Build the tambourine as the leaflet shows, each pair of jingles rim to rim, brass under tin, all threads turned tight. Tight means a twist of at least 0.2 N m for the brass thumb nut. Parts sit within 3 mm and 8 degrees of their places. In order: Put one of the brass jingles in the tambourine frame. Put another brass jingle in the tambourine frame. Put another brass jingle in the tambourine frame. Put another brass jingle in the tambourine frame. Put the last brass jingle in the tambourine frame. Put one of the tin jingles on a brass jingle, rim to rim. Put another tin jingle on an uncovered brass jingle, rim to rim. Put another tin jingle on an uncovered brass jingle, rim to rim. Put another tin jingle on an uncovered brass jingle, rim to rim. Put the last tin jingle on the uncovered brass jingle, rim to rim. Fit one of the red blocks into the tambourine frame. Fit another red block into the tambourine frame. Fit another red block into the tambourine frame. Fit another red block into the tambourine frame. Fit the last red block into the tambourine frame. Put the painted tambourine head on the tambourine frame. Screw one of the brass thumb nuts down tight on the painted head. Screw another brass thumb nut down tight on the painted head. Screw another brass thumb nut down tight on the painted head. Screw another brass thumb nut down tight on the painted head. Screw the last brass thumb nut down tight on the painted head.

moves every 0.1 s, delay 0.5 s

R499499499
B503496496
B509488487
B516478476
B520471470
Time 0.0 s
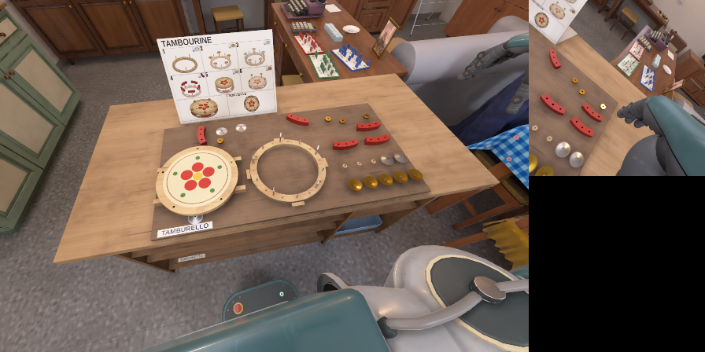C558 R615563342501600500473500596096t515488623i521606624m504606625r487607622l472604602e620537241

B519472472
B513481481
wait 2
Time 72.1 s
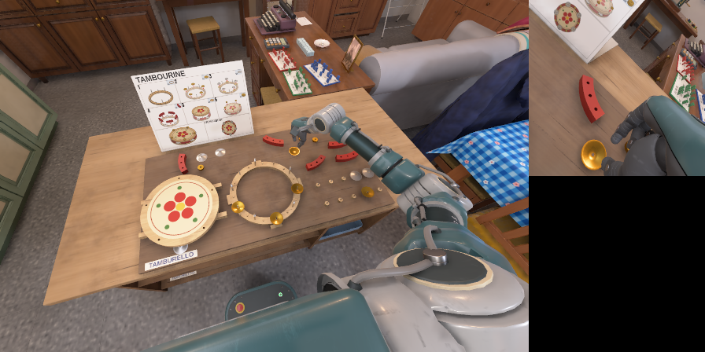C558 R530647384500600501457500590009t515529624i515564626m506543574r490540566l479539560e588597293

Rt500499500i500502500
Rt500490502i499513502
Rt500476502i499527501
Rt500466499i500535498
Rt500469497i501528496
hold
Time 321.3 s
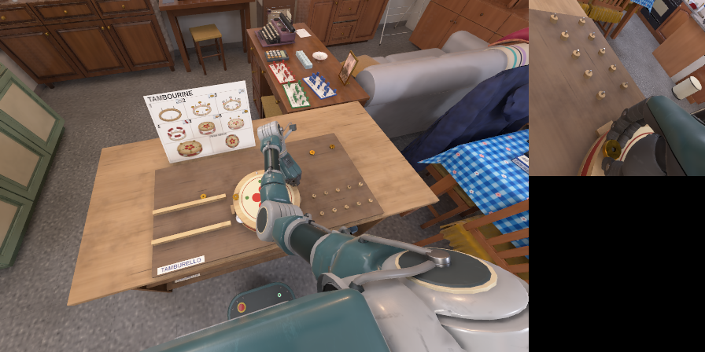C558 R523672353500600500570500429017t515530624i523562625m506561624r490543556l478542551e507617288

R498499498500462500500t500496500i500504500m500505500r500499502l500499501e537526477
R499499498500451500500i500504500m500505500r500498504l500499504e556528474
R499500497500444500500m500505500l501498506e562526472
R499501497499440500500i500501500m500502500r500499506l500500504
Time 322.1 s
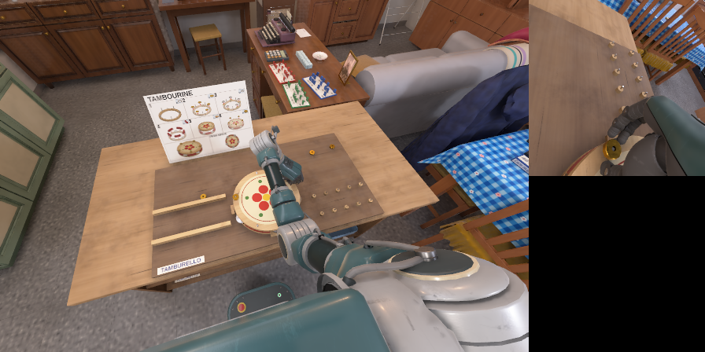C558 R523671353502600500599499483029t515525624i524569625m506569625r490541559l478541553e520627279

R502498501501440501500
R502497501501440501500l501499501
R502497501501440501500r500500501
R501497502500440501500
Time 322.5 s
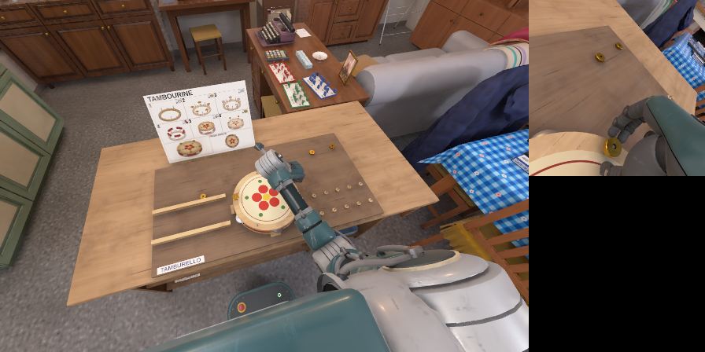C558 R523671353501600499572500569031t515524624i524569625m506570625r490541564l478540558e550633266

R500497502500442501500
R500496503500447501500
R500496502500453502500
R500496502500456502500e515464533
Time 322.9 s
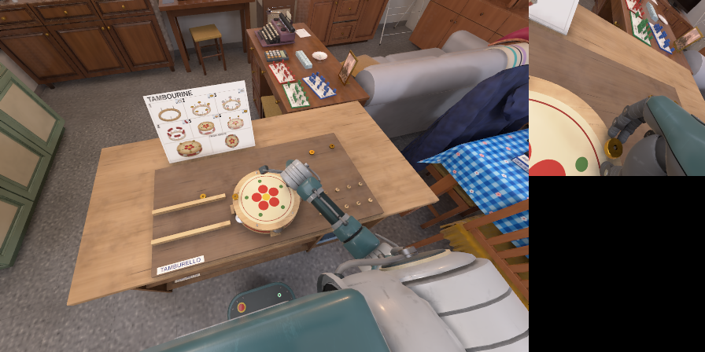C558 R523671353502600500508500600030t515524624i524569625m506569625r490540566l478540559e569628263

R500497501500456502500e506469534
R501497502501455501500
R501497502501451501500
R499497502500446502500
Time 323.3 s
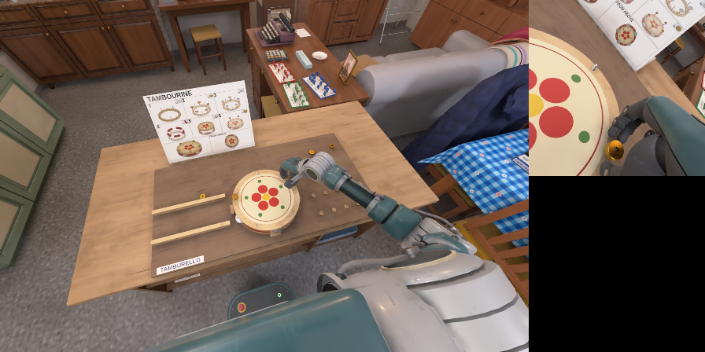C558 R522671353503600500436502577030t515524624i524569625m506569625r490540566l479539559e590611273

R498497501499442501500
R498497501500441501500
R499497501500440500500
R500498501500440500500
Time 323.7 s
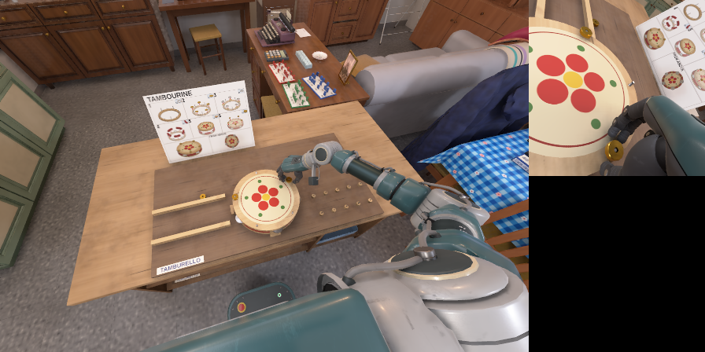C558 R523671353502600500403502526030t515524624i524569625m506569625r490540566l479539559e593599285

R499498501500440499500e451488536
R499498500500440499500
R500498500500448499500
R499498500500459499500
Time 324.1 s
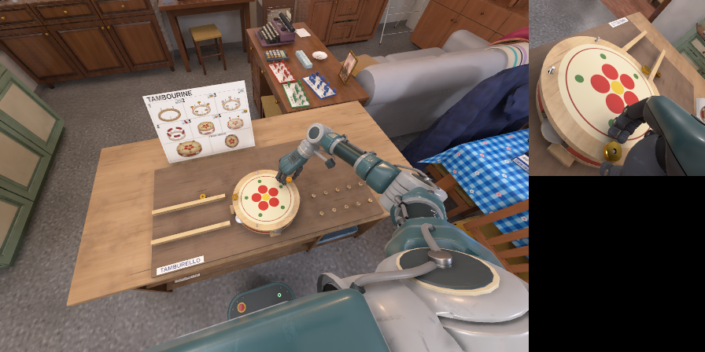C558 R523671353500600501414501449030t515524624i524569625m506569625r490540566l479539559e580601297

R500498500500475499500
hold
hold
hold
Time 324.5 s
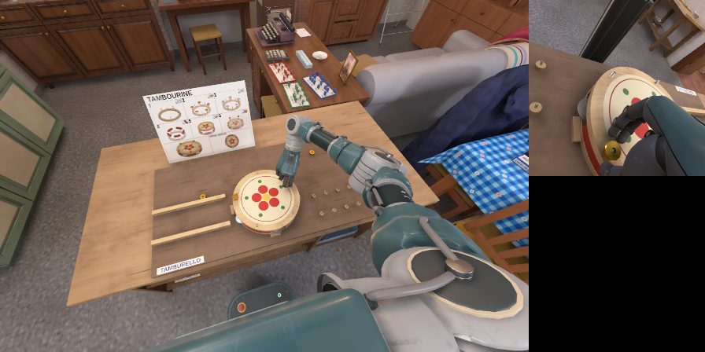C558 R523671352500600501478501402030t515524624i524569625m506569625r490540566l479539559e563597310

hold
Rt500503500i500496500m500497500
R499500499t500504500i500495500m500496500
R499500499500501499500t500504500i500495500m500496500
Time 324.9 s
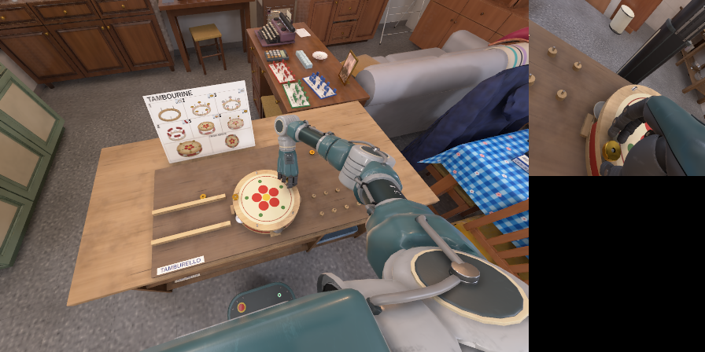C558 R523671353500600500508500400030t515524624i524569625m506569625r490540566l479539559e557596313

R499499499500502500500t500504500i500496500m500496500
R499499499500505500500t500504500i500497500m500496500
R500499499501510500500t500505499i500497499m500498499
R500499499501521500500t502518494i499490497m500493497r500500497l500500498
R500498499500532500500t504528488i498485494m499488494
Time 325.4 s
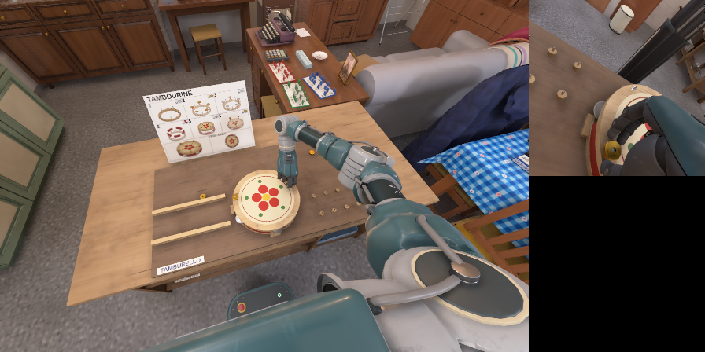C558 R523671353500600500508500400024t515527624i524565625m506566625r490540566l479539559e556596313

R500498498500545500500t504522492i498487496m499490496r500500497l501500497e526505487
R500497498500555500500i497486496m500489496r500500497
R499497498501560500500m500490496r500500497l501501498
R499497498501561501500t504520493i497487495m500491496r500500497l500500498
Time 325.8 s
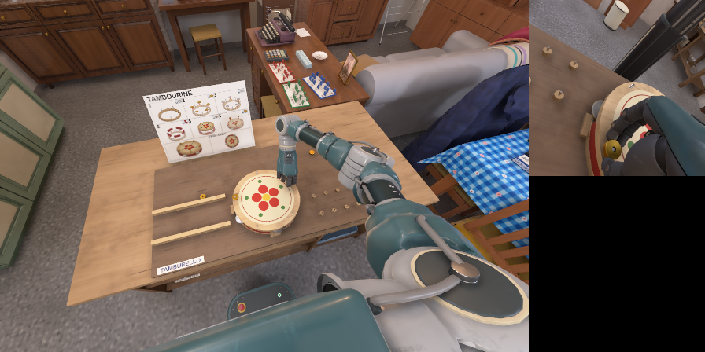C558 R523671353501600500501500400019t515529624i524564626m506563625r490540566l479539559e557596313

R499497498501561501500t504517495i498490496m500493497r500500497l500500498e547504463
R498497498501561501500t504514496i498491497m500494498l500500498
R499497499500558500500t504513496i499492497m500495498r500501497l500501498
R499498499501555500500t503512497i499492498l500501498e528504464
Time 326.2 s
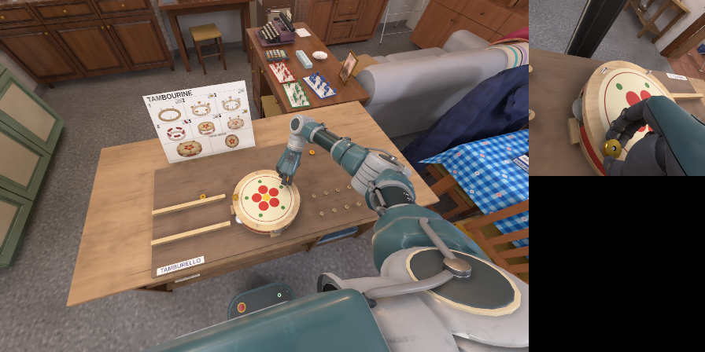C558 R523672353502600500447501415016t514531624i525563626m506562624r490540562l479539556e567599307

R499498499501553500500m500496498e515517461
R499498499502552501500t503513496m500495498r499501499l500501499e501532454
R499498499501552501500e488538455
R499498499501552500500t503512497r500501499
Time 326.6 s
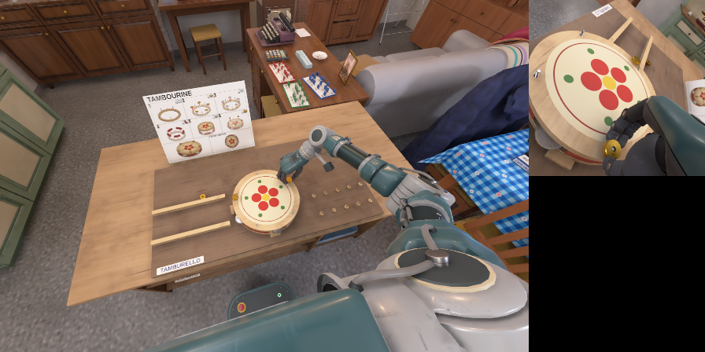C558 R523672353502600500402502483017t514530624i524563625m506562625r490540559l479540553e585601293

R499498499501553499500e465542464
R498498499501556499500
R498498499501560499500t503511497m499496499r500501500
R498498500501562499500i498493498
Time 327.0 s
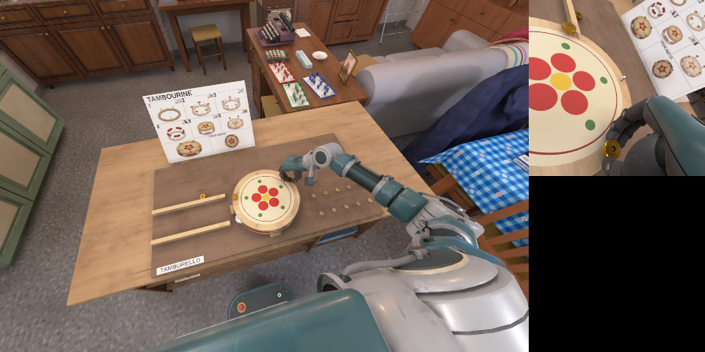C558 R523671353501600500420501560017t515530624i524563626m506562625r490541557l478541551e590610273

R498499499501562499500m500497499e424527495
R497499499500562499500t503510497e439513514
R497499499499561498500e456501532
R498499499500561498500e456496537
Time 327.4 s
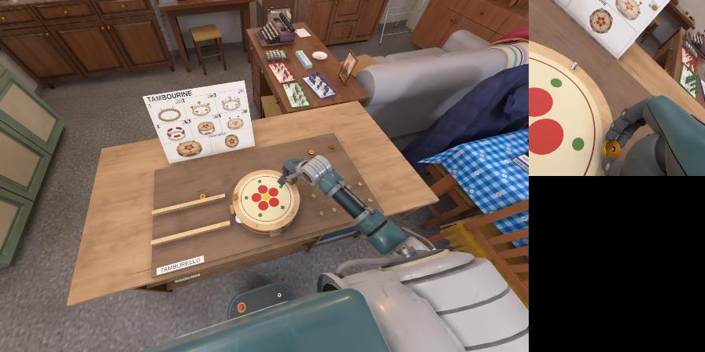C558 R523671353500600499482501598017t515530624i524563626m506562625r490542556l478542551e572627261

R498499499500561498500
R498499498500562499500t503513497m500496499
R497500498499561499500t503514496i499493497
R498500499500559500500m500496498e442477533
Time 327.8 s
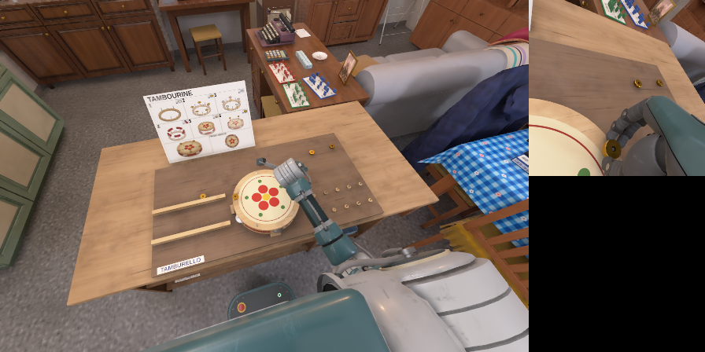C558 R523671353499600500553500585018t515530624i523563626m506562625r490543556l478542551e553634260

R499499499500555500500e439471531
R499499499499547500500t504514496i499492498m500495498e447469529
R499499499499538499500t504518495i499490498m499494498e463470528
R500499499499524499500t504519494i498489497m499493497
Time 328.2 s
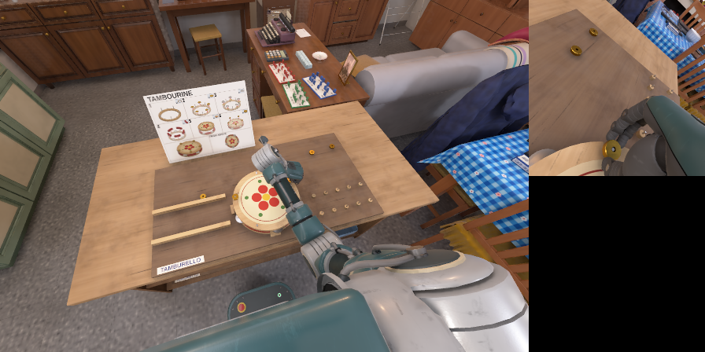C558 R523671353500600501600500507017t515530624i523563626m506562625r490543556l478542551e528630276

R500499499t504518495i498490497
R500499499500502500500t504515496i498491497m500495498
Rt504514496
Rt504514496i499492497m500496499
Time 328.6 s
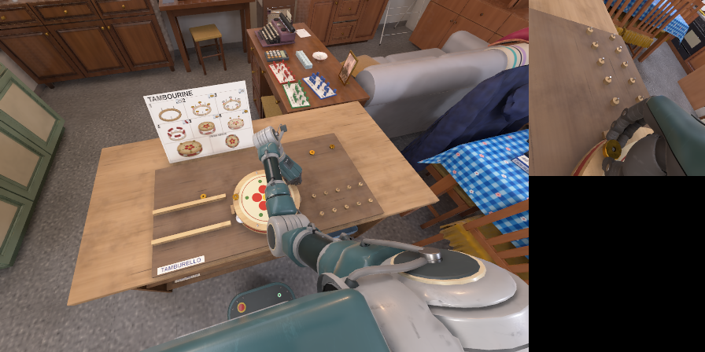C558 R523672353500600501584500446017t515530624i524563625m506562625r490543556l478542551e511622284

R499499499t503509497i499495498m500498499
R499499499500499500500t501502500i500499500m500499500
R499498499500497500500t500499500i500501500m500501500
R499498499500492500500t500499500i500501500m500501500
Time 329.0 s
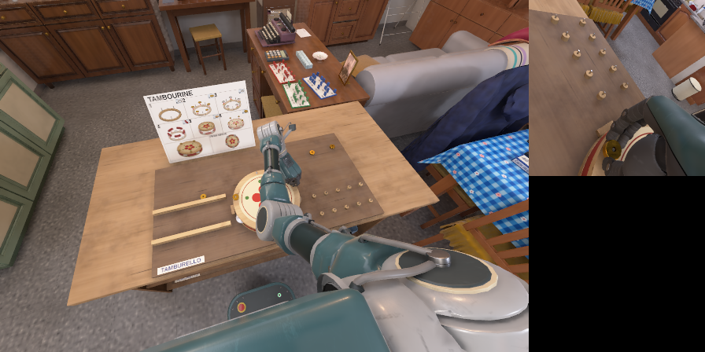C558 R523672353501600500570499429017t514530624i523562626m506562625r490543556l478542551e507617288

R498499499500484500500t500498500i500502500m500502500e509511490
R498499498500472500500t500498500i500502500m500502500e523520483
R499499498500461500500t500496500i500505500m500505500r500499502l500499501e540527477
R499499498500450500500m500506500r500498504l500499504e557528475
R499501497500443500500t501498500i500502500m501504500r500499503l500499503e562525472
R499501497500440500500m501501500r500499506l501499505
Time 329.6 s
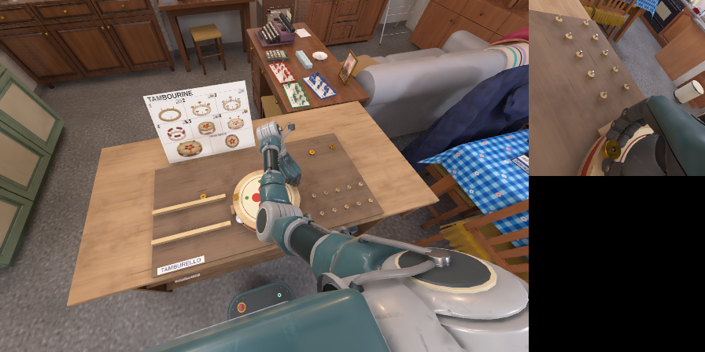C558 R523671353501600500574499433021t514528624i524564626m506563625r490543556l478542551e507618287

R499500498500440500500r500499505e559513470
R499499499500440500500r500499504l501499504
R501499499500440501500r500500502l500500502e562500475
R501499500500439501500r500500502
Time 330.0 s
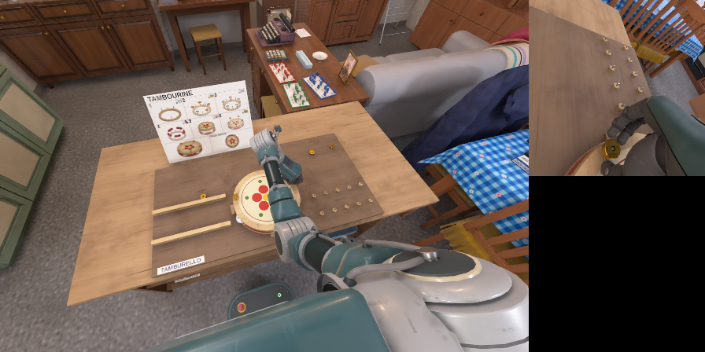C558 R523671353501600500597499475029t514525624i524569626m506569625r490541558l478541553e521627279

R502498500501439501500l500500501
R502498501501440501500
R502497501500440501500e571463511
R499497502500440501500i500497499
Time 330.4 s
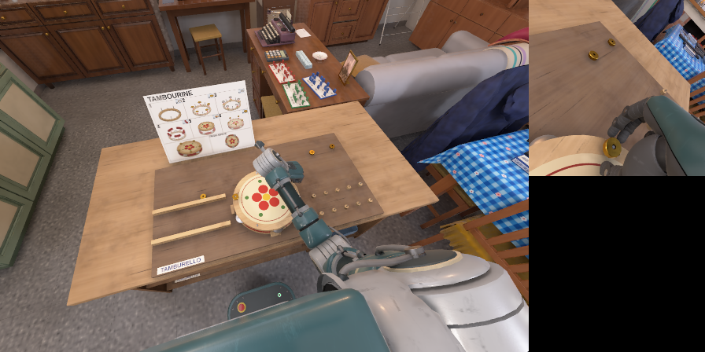C558 R523671353502600500584499554030t515524624i524569626m507570625r490540564l479539558e545633268

R498497501500441502500i500495499
R496496499500447503500i501492498
R494496496499452503500i503489498
R491497493499454502500i504487498e512467533
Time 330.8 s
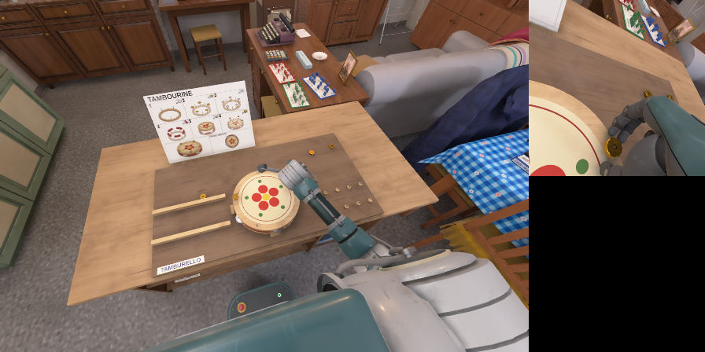C558 R523672353502600500506500600032t515524624i524573626m507570625r490540566l479539560e576624265

R491498490498453502500i505486498e502473534
R492498490498451502500i505486497e491486530
R497497495499448502500i503493498
R500497502499444502500i501499500
